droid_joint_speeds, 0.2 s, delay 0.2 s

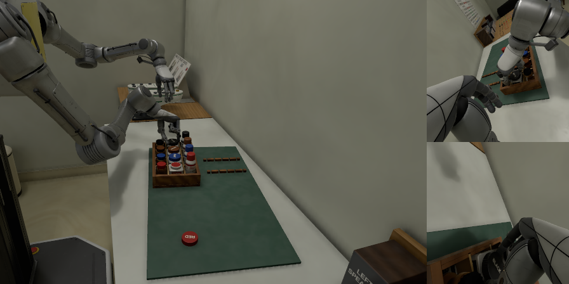R joints 30 -1 -61 85 -17 -87 38, 568 77 87, 17 -39 -91, 92 39 0, 28, tips 14 20 134, 16 79 136, 7 49 68, -12 46 60. L joints 24 56 -19 111 84 -75 -33, 573 310 211, 0 0 -100, -34 94 0, 60, tips 12 -13 134, 26 -89 136, 7 -89 135, -11 -44 71. Torso joints 817. Base. Camera 310 -1050 636, 33 84 -43, 94 -34 7

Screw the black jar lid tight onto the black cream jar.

[0.00, 0.00, 0.00, 0.01, 0.00, 0.00, 0.00, 0.67, -0.004, -0.023, 0.001, -0.003, 0.030, 0.001, 0.000, 0.001, 0.009, 0.000, -0.003, 0.008, 0.00, 0.00, 0.00, 0.00, 0.00, 0.00, 0.00, 0.42, 0.000, 0.000, 0.000, 0.000, 0.000, 0.000, 0.000, 0.000, 0.000, 0.000, 0.000, 0.000, 0.000, 0.000, 0.000, 0.00]
